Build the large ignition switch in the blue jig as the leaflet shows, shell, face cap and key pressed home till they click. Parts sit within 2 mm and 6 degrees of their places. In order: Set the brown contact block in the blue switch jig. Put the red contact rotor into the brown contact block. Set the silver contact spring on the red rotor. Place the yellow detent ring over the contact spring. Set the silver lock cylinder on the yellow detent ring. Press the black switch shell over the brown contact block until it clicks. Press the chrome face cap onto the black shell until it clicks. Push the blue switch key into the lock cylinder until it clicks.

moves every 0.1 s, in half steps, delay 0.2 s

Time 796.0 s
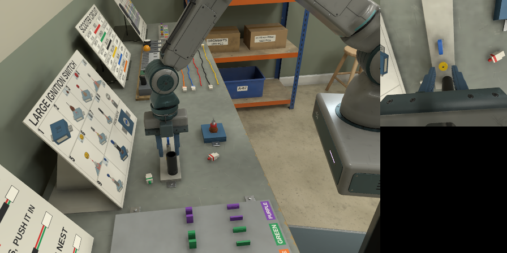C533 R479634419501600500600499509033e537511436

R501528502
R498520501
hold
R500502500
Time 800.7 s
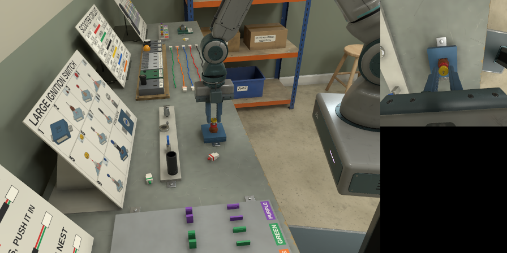C533 R512630454500600499600500509019e559496454

hold
R500500500500500500500
hold
hold
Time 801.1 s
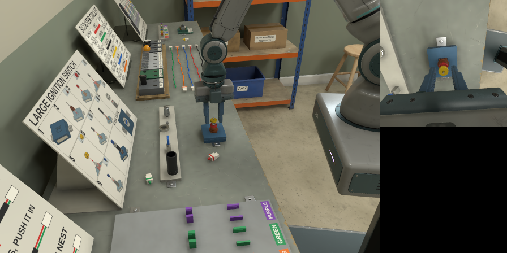C533 R512630454501600499600499509031e559496454

hold
R490478506
R477458516
R453454535
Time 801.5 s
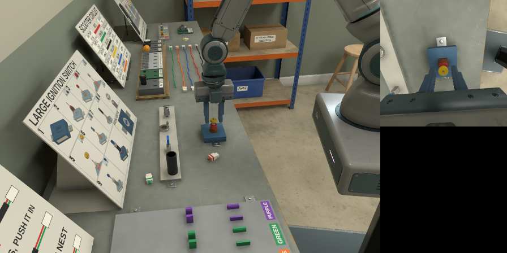C533 R512630454501600499600499509031e559496454

R433468552
R417486561
R415498565
R414510563
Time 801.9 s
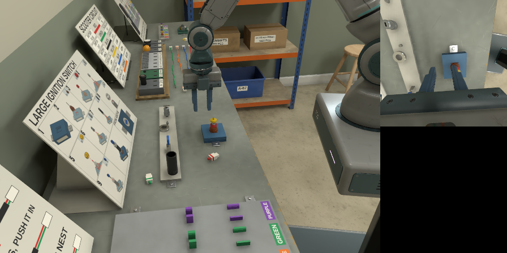C533 R499621463501600499600499509031e559498458

R414516563
R417522561
R424524557
R444524543
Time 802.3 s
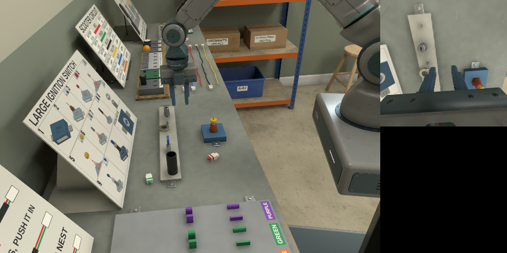C533 R482624475501600499600499509031e549510465

R463520527
R482510513
hold
hold
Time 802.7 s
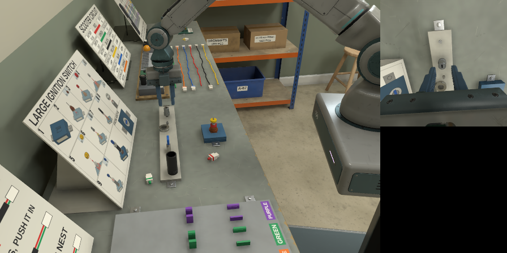C533 R473628482501600499600499509031e544519468

R500500500
hold
R500510500
R502528499
R502536499
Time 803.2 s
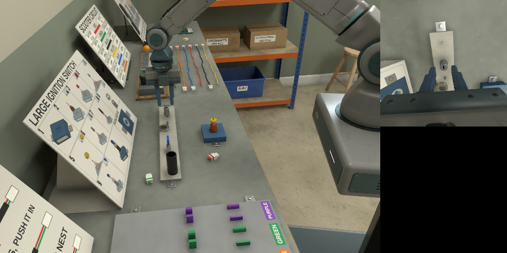C533 R473628482500600499600500509031e544519468

R500532500
R499520498
hold
hold
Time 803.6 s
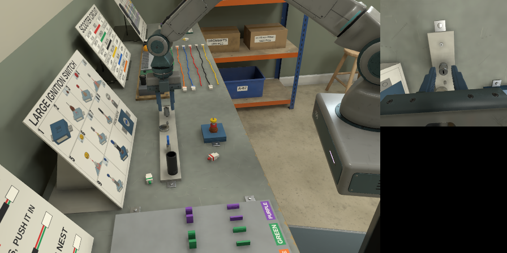C533 R473635482501600499600499509031e542523469

hold
R500498500500500500469
R500500500
hold
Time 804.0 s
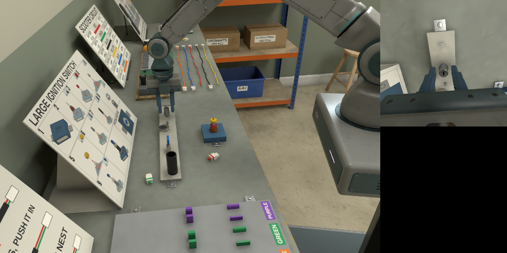C533 R473635482500600499600500509031e542523469

hold
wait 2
R502480499
R505458497
R523440484
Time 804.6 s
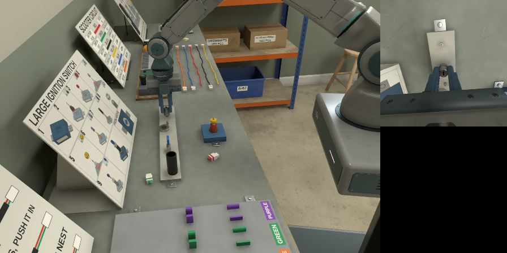C533 R473635482501600499600499509016e542523469

R546438468
R564446455
R575460446
R581476440
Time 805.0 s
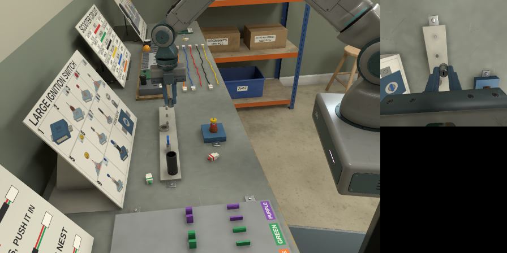C533 R481622476500600499600500509016e550510465

R582484438
R583492439
R583496439
R577502442
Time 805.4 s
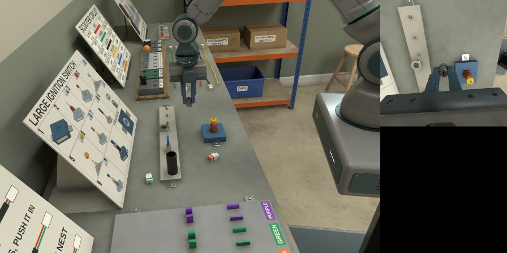C533 R495619466500600499600500509016e557500460

R568508450
R546514468
R523516484
R508512493
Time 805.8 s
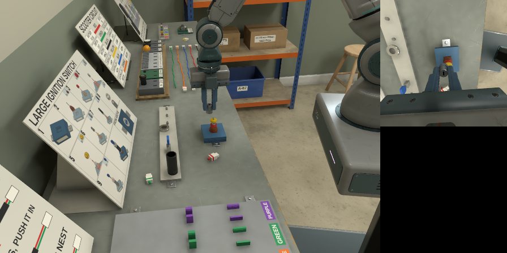C533 R511620455500600500600500509016e564492454

hold
hold
hold
R498500501
R498504501500498500500
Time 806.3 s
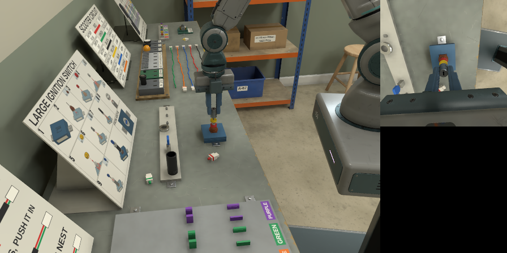C533 R512622454501600499600499509016e564492453

R501508502
R501510502
R500510500
R500510500
R500508500
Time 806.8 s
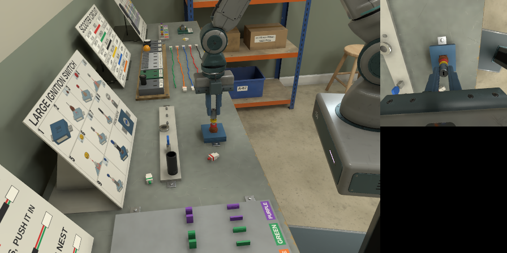C533 R512623454501600499600499510016e563493454

hold
hold
R500500500
hold
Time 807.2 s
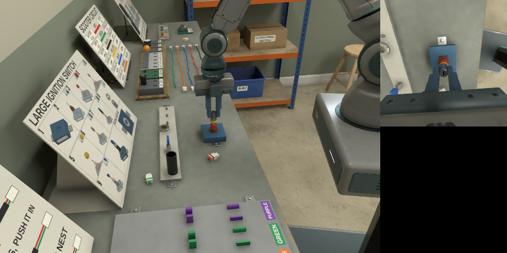C533 R512625454501600499600499510016e562494454

R500500500500500500519
hold
hold
hold
hold
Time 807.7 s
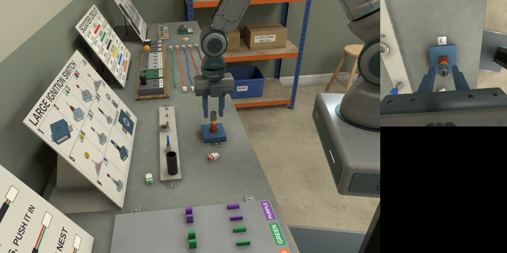C533 R512625454501600499600499510035e562494454

hold
R495480491500500500505
R485460479
R469452456
R456462433
R445476419
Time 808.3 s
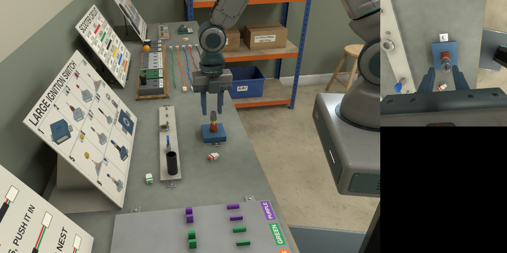C533 R510620451501600499600499510035e564492452

R443486415
R443496415
R443502415
R443508415
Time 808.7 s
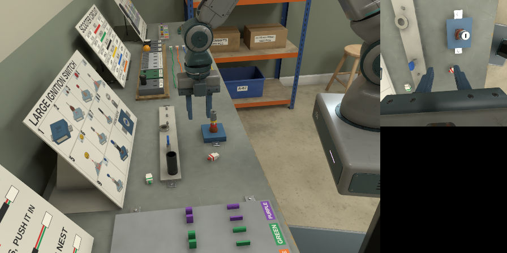C533 R498615433501600499600499510040e558493443

R444512417500502500500
R446520421
R450524427
R464526447499500503500
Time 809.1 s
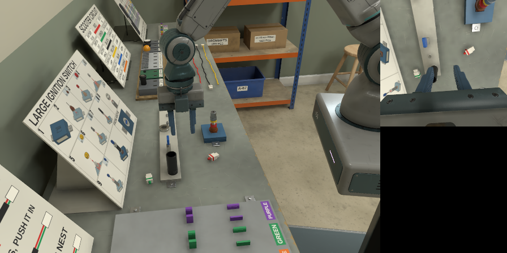C533 R487617416502600500600499509040e548499436

R479524468
R491514489
hold
R500500500
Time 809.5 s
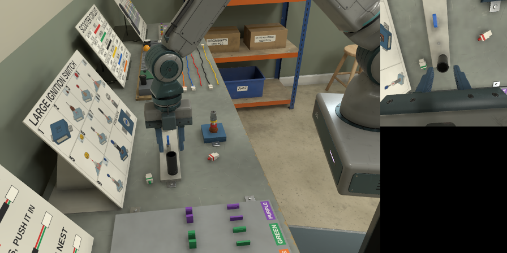C533 R482622408501600499600499509040e543504432

hold
R500500500
R500510500
R501532502
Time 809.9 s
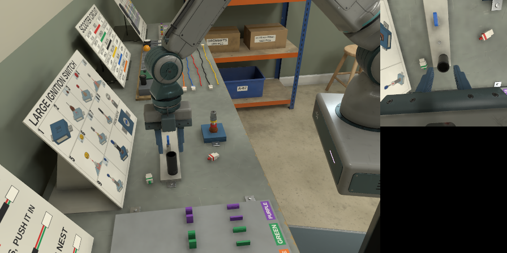C533 R482622408500600499600500509040e543504432

R501544502
R500540500
R500522500
R502510499
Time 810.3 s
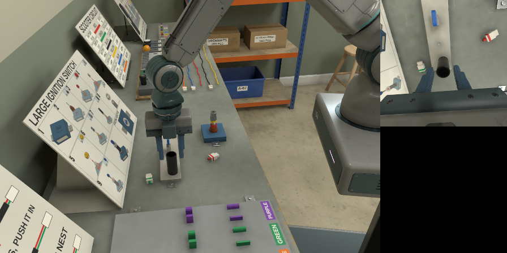C533 R482629408501600499600500509040e540508431

hold
hold
R500498500500500500460
hold
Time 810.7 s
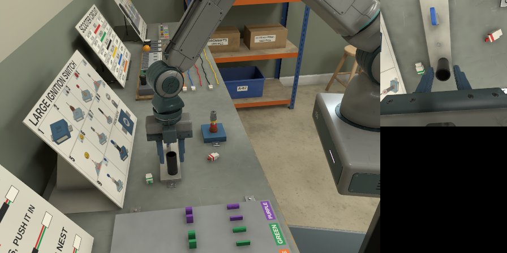C533 R482630408500600499600500509040e539508431

hold
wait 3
R504480507e512486497
R511460519
R529444541
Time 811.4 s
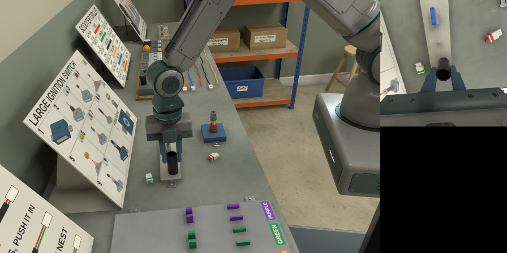C533 R482630408501600499600500509027e540508431

R545446564
R554450579
R557456585
R558462586
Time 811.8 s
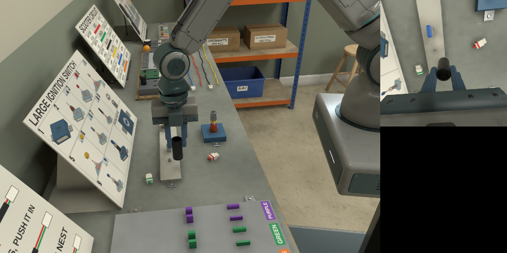C533 R488620418500600499600500509027e550498437

R559466588
R560470590
R560472590501500497500
R557478585
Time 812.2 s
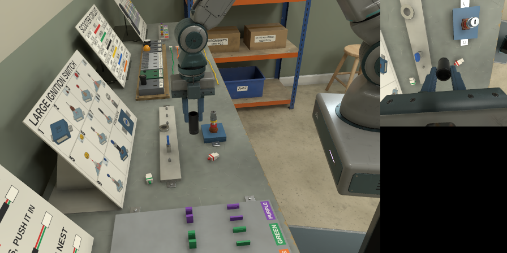C533 R500612436500600499600500509027e563490444

R551484574
R535498551
R519508528
R506510510
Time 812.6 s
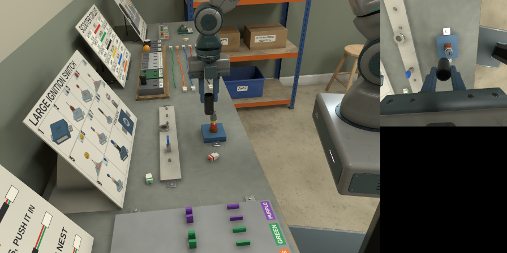C533 R511608452501600499600499509027e572486449

R502504503
hold
R500500500
hold
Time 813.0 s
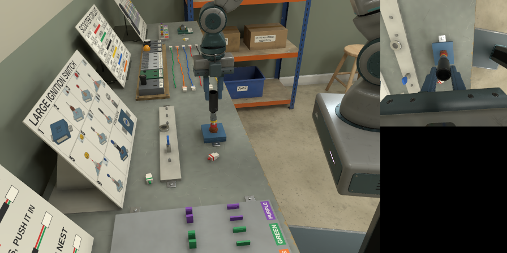C533 R512609454501600499600499509027e572487449

R500502500498500501500
R500504500498500504500
R500508500
R500510500
R500512500
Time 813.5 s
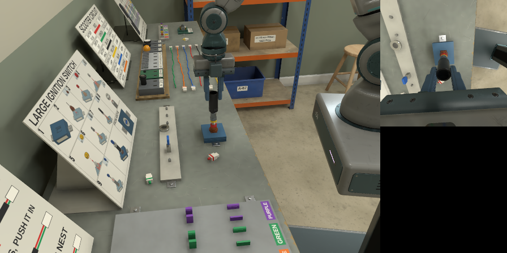C533 R512610454500600498600501509027e572487450

R500512500
R500510500
R500510500
R500512500
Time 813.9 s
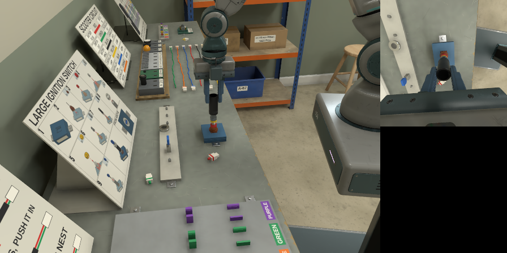C533 R512612454499600498600501509027e571488451

R500512500
R500512500
R500510500
R500512500
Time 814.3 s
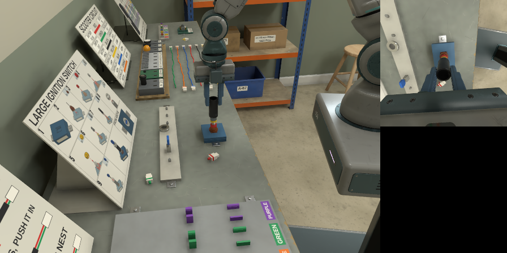C533 R512615454499600498600501509027e569489452

R500512500
R501512502
R501510502
R500512500
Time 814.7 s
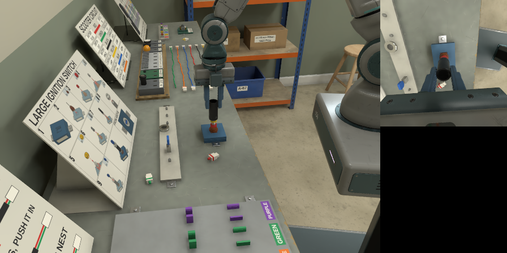C533 R512617454499600498600501509027e568490452

R500512500
R500512500
R500510500
R502512499
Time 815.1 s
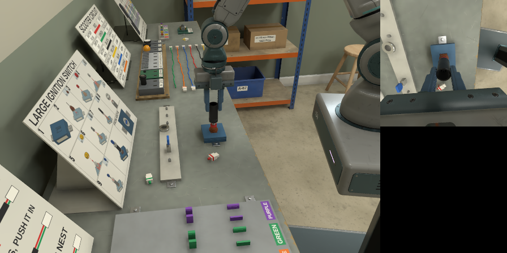C533 R512619454500600498600501509027e566491453

R502512499
R500512500
R500510500
R500510500
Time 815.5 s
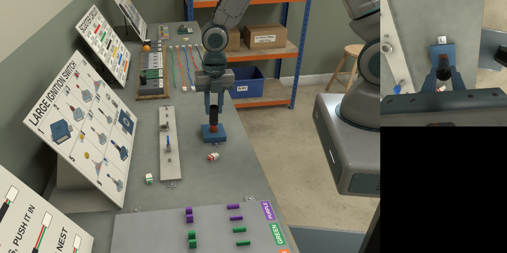C533 R512622454500600498600501509027e564492453

R500512500
R500512500
R500512500
R500508500
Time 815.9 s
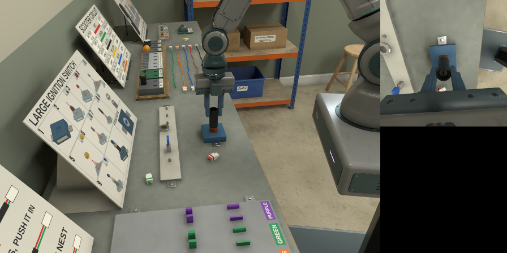C533 R512624454499600498600501509027e563493453

R500504500
hold
hold
R500504500
R500506500
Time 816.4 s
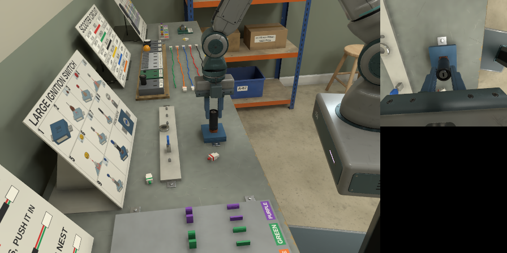C533 R512626454499600498600501509027e562494454

R500508500
R500510500
R500512500
R500516500
hold
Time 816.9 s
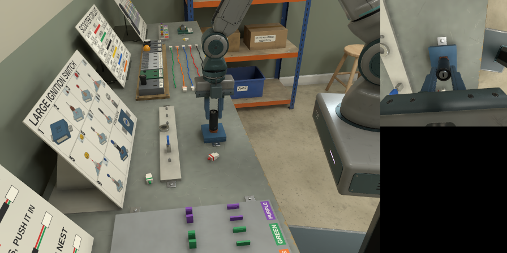C533 R512626454499600499600501509027e561494454

hold
R501506502
R501500502500500500519
hold
R500500500500500500500
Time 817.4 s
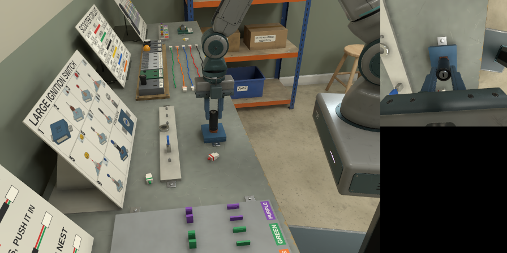C533 R512626454499600498600501509027e561494454

hold
R500498500
hold
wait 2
R496476500
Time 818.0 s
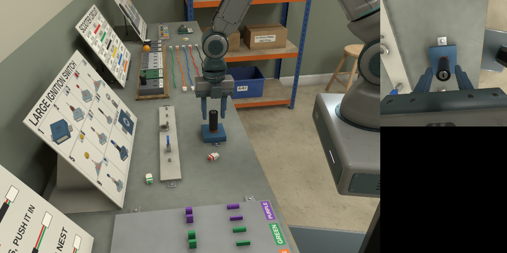C533 R512626454499600498600501509046e562494454

R488452503
R463450508
R434468514
R408496518501500497500
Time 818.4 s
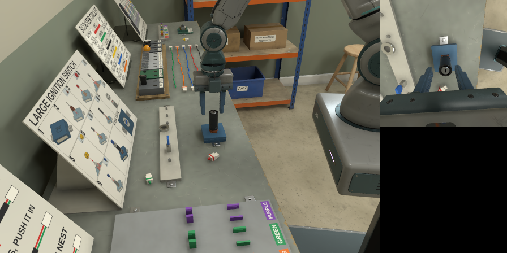C533 R511620455499600498600501509046e564492453

R399518518
R397536519
R400544520
R408552518
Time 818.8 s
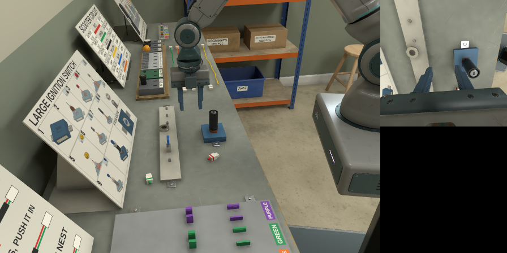C533 R490621458501600499600500509046e553502456

R419556516
R443552510502500499500
R469542507
R489522502
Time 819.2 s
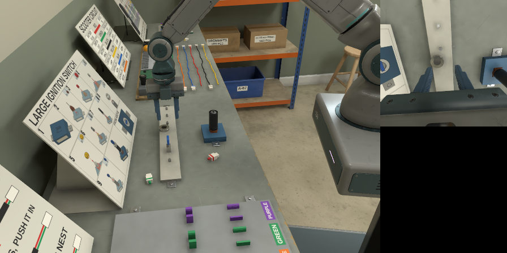C533 R474630461501600498600499509046e543513459

R498508501
hold
hold
hold
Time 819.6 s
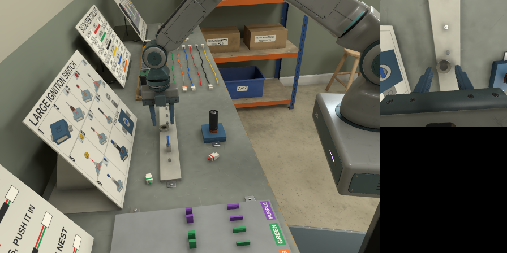C533 R472635461501600499600499509046e539519459

R500514500
R500526500
R500528500
R500520500
hold
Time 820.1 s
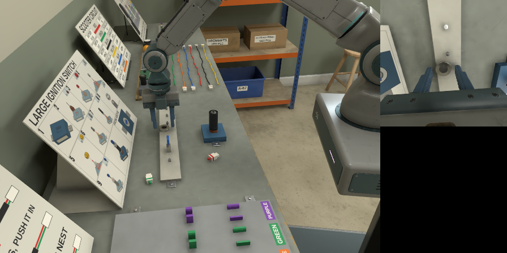C533 R472639461501600499600499509046e537522459

hold
R501500502
R501500502500500500460
R500500500500500500460
